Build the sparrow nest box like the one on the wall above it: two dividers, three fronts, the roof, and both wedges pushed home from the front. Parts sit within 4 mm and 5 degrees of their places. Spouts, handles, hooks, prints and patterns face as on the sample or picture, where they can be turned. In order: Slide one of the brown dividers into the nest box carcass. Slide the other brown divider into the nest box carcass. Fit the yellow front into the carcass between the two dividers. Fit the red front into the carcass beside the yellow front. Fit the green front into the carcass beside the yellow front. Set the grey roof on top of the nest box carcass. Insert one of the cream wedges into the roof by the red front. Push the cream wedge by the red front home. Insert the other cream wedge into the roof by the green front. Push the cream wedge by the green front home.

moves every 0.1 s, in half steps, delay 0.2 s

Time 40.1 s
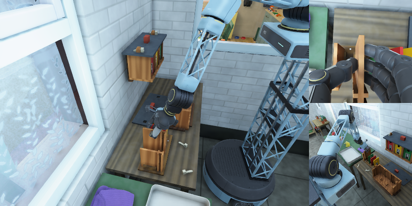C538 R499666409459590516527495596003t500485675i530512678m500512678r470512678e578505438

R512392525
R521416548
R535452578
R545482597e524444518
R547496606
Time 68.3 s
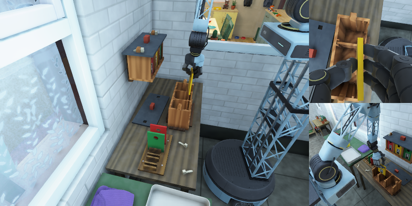C538 R565644514512591539598496480003t500485675i530510678m500511678r470512678e582474516

R505514503
R502502501
hold
hold
hold
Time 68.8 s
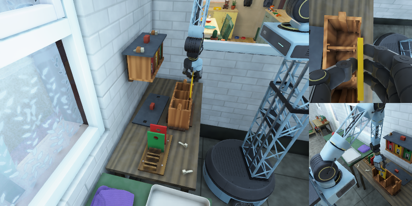C538 R566650516517591538596494473003t500485675i530510678m500511678r470512678e580478517

R501508498503502504500
R501518498
R502520496503502504500
R500516500
R501512503
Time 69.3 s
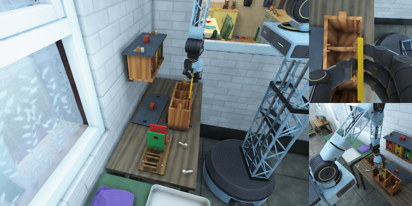C538 R566653515515591539596496472003t500485675i530510678m500511678r470512678e578480515

R502510505
R501508503
R498508499503500499500
R499508493505500498500
R497510489507500499500
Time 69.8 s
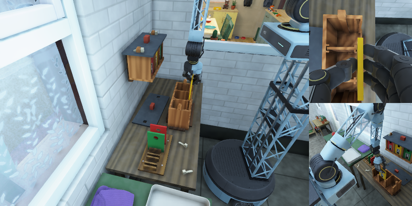C538 R566656516515591539596497471003t500485675i530510678m500511678r470512678e576483514

R498518487507500499500
R500528488508500498500
R499548493
R499568497i500482491m500487494
R500584500
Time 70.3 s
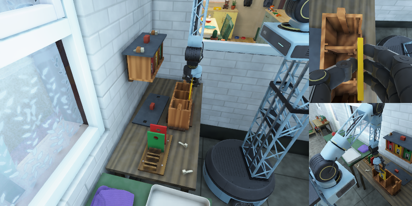C538 R566661514516588545596497471003t500485675i530510678m500511678r470512678e571491508

R500592500
R500596500
R500592500
R500574500
R500550500
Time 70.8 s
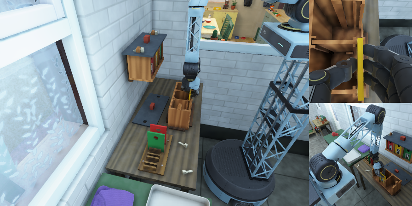C538 R566685513517588545596496471003t500485675i530510678m500511678r470512678e563514505

R500524500
hold
hold
hold
Rt500520491i500487494m500490496r500489496
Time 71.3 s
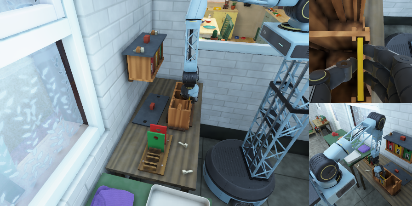C538 R566694514516588545596497471003t500485675i530510678m500511678r470512678e562520504

Rt500507497i500495498m500497499r500496499
Rt500499500i500501500m500501500r500501500
hold
Rm500501500r500501500
Rt500499500i500501500
Rt500497500i500503500m500503500r500503500
Rt500493500i500509500m500508500r500508500
Rt500492500
Rt500496500r500505500
Rt500499500r500501500
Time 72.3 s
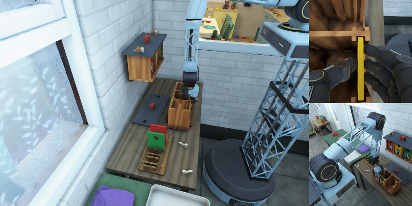C538 R566694513516588545596497471015t500479676i530517678m500518678r470518678e562520504

Rt500501500
R500496500
R500478500
R500454500500498500500
R497432496500490500500
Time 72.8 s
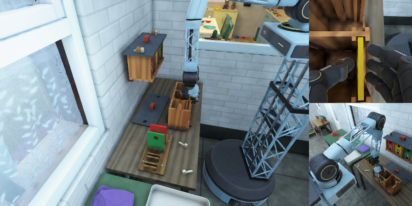C538 R566694513516588545596497471021t500476676i530521678m500521678r470521678e562518504

R498418492498480499500
R493414487498472499500
R489420483498468499500
R479438472499464497500
R470458459499464497500
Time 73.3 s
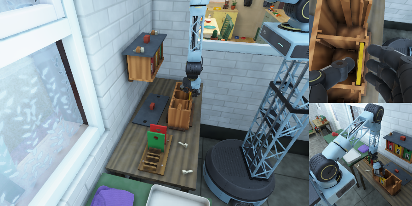C538 R564674512509588546599497487021t500477676i530521678m500521678r470521678e568498501

R461480447498464499500
R452494437500464500500
R448502433500464500500
R449504431498464499500
R448502433498462499500
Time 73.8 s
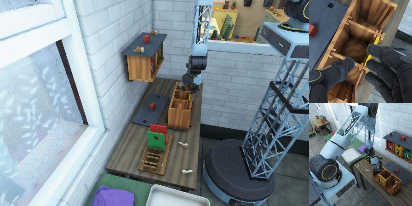C538 R554666499494589546598496521021t500477676i530521678m500521678r470521678e569493491

R448502433497462501500
R448502433497464501500
R449504431497464501500
R448504433497464501500
R448504433496464498500
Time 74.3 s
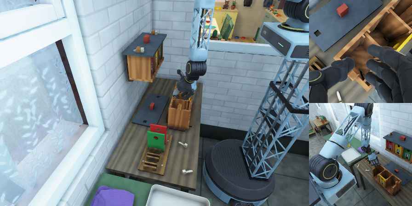C538 R540667480481590540585495552021t500477676i530521678m500521678r470521678e569495481

R446502432496462498500
R448502433497462501500
R448502433497464501500
R448502433497464501500
R447506434497464501500
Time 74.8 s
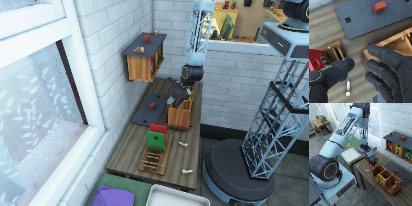C538 R525668462470590530563496578021t500477676i530521678m500521678r470521678e569498475

R447514434496464500500
R450530438496466500500
R454544443497468501500
R467548457497476501500
R479538472497484501500
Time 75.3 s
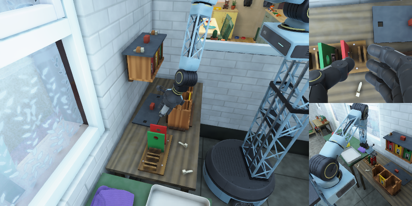C538 R511673444463591517535497594021t500477676i530521678m500521678r470521678e567506470

R490520490
hold
hold
hold
R502518501
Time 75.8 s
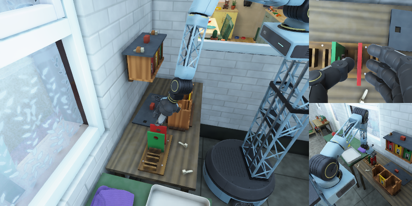C538 R507680439461591512525498597021t500477676i530521678m500521678r470521678e566512468

R502536501
R500548500502500501500
R499550497
R503546499
R502536501500500500500
